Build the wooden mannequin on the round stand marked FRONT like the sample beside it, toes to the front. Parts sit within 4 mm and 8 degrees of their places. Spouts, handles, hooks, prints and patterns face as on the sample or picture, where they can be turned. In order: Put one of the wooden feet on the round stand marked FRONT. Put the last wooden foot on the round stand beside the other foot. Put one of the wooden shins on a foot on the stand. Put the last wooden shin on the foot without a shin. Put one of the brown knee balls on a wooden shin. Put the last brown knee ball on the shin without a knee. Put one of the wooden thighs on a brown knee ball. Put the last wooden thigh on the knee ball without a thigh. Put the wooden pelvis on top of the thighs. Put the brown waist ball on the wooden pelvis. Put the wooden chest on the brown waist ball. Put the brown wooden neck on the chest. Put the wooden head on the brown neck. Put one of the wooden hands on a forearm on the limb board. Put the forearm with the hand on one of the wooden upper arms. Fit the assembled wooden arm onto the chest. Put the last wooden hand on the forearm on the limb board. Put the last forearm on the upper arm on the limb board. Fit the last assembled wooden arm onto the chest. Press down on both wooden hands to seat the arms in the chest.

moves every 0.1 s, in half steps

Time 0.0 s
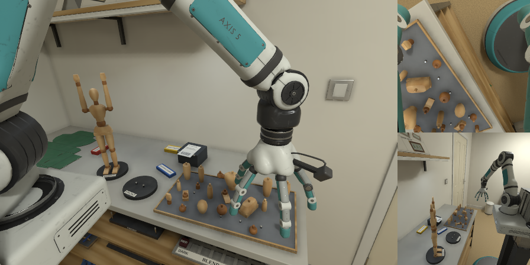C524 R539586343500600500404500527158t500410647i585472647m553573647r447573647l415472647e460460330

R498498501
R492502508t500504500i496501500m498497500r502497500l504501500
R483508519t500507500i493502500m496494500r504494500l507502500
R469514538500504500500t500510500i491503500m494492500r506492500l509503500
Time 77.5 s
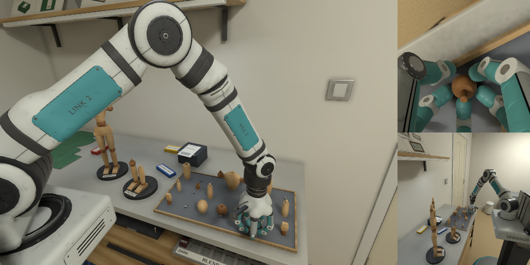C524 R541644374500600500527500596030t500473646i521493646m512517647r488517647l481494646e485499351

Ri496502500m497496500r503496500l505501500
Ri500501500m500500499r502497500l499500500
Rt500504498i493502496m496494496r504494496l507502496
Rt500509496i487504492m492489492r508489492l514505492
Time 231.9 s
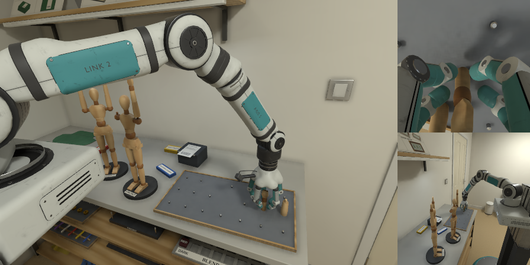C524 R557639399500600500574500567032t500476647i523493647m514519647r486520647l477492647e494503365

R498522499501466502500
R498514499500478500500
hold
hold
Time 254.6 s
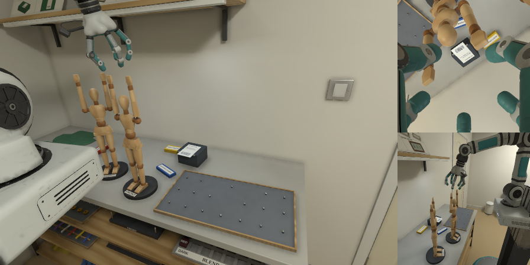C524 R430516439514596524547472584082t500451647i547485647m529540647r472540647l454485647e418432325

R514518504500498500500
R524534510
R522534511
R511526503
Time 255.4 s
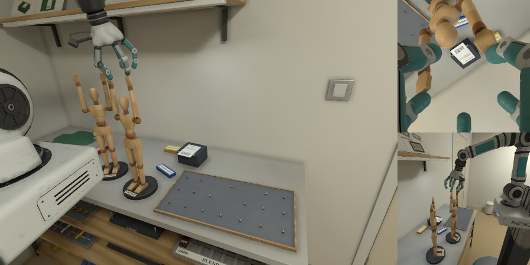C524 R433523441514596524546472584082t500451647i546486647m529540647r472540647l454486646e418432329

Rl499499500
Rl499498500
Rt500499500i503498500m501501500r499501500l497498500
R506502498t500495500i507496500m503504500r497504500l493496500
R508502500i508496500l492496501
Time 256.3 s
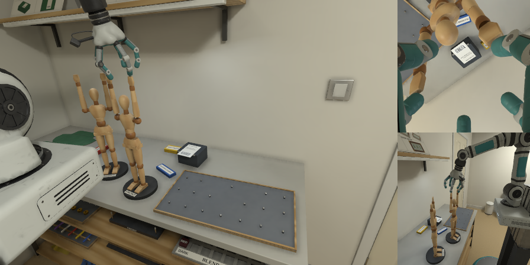C524 R434523441514596524547472584091t500446647i554482647m531543647r469543647l446482647e419432329

R504506499
Ri500499500l500499500
Ri499499500
Rl501499500
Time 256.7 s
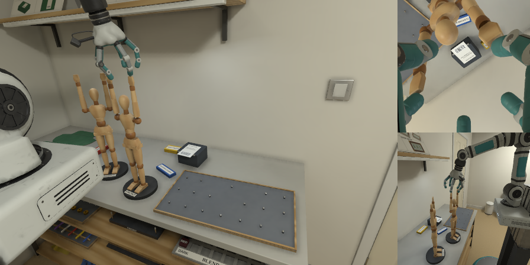C524 R434523441514596524547472584092t500446647i554483646m531543647r468544647l446482646e419432329

R501508498i499499501l501499501
R501512498i498499501l502499501
R503514497
R503516497
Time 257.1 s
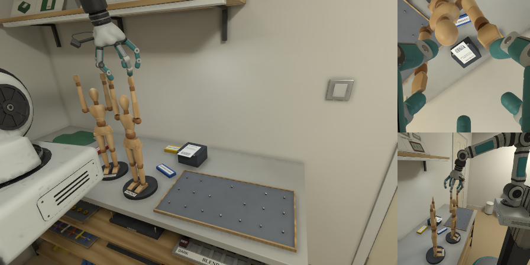C524 R435523441514596524547472584092t500446647i551484646m531543647r468544647l449483647e419432330

R503520497
R501522498500500500500
R501522498
R503522497i502496501
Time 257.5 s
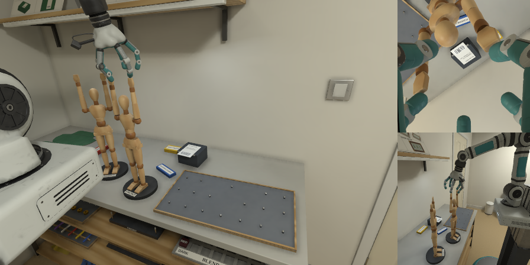C524 R434525441513596525547472584092t500446647i550486646m531543647r468544647l450485646e419432330

R503522497i503495501
Ri503494501l497496501
Ri504494502
R502516499i504493502l496495501
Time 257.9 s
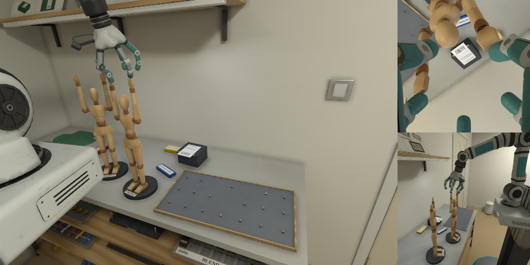C524 R435525441513596524547472584092t500446647i550485646m531543647r468544647l450485646e419432330

hold
Ri504493502l496495501
R503518497i504494501l496495501
R503520497
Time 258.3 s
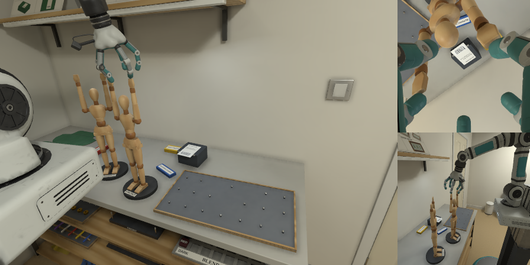C524 R435525441513596524547472584092t500446647i552483647m531543647r468544647l448484646e419432330

R503522497i504495501l497494501
Ri503495501
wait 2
R502520499i502495501l497495502
R502518499
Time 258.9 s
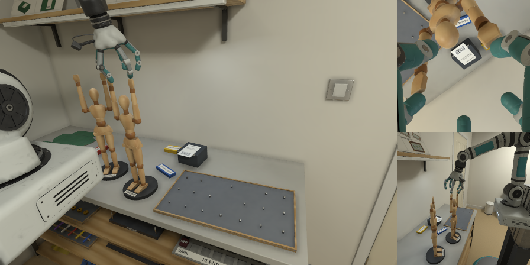C524 R435525441513596524547472584092t500446647i553483646m531543647r468544647l448483646e419432330

R502516499i501496501
R501514498l498495502
R501512498
R501510498
R501510498
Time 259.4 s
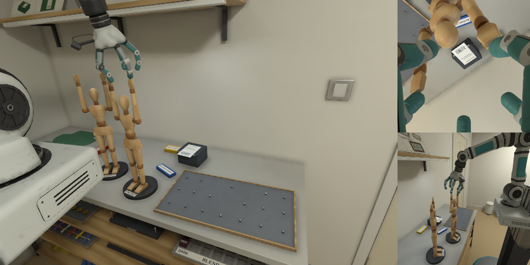C524 R434525441514596524547472584092t500446647i552482647m531543647r468544647l447482647e419432330

R501508498
Ri501498501l499497500
R501508498
R501506498i501499501l500498500
Rl500499500
R503504497i501500501
hold
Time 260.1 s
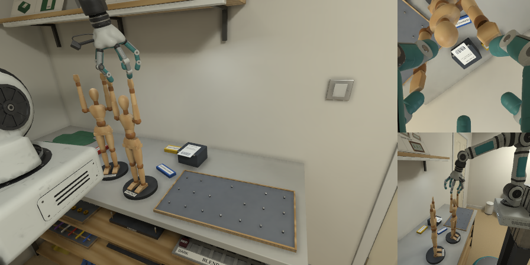C524 R434525441513596524547472584092t500446647i553482647m531543647r468544647l448481647e419432329

Rl500500499
R501502498i500501500l500501500
R501500498
R501496498i499500499
R501490496
R501484496i499500499l500501500
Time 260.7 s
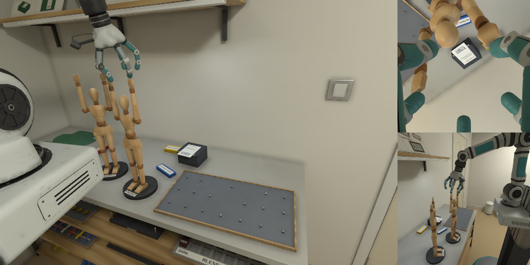C524 R434524441514596524547472584092t500446647i552483647m531543647r468544647l448482647e418432329

R496478495
R492472492l501501500
R482472488
R478478488
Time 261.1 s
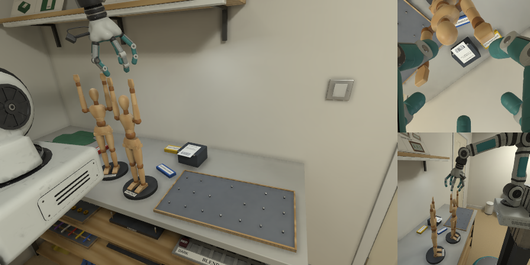C524 R432519440514596524547472584092t500446647i551483646m531543647r468544647l448483647e418432326

R485488492
hold
R501498498
hold
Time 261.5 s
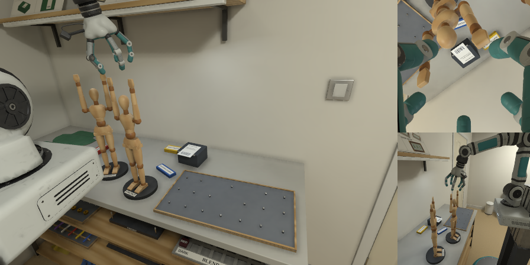C524 R430518439514596524547472584092t500446647i551483646m531543647r468544647l448483647e418432325

R498500494t500498500i502500500m501502500r499501500l499500500
R481504483t500495500i505499500m503505500r497504500l495499500
R459508466498500501500t500492500i508498500m505507500r495507500l492498500
R439510453497500503500t500490500i510497500m507509500r493509500l490497500
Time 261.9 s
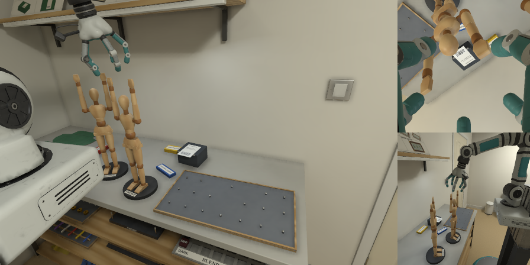C524 R425519436514596524547473584100t500442647i555482647m534547647r466547647l445482647e418432322

R429512445493500506500t500489500i511496500m507509500r493510500l489496500
R426514442490500507500t500488500i511496500m507510500r493510500l488496500
R425514440490500507500t500488500i512496500m507510500r493510500l488496500
R424514442488500508500t500488500i512496500m507510500r493510500l489496500
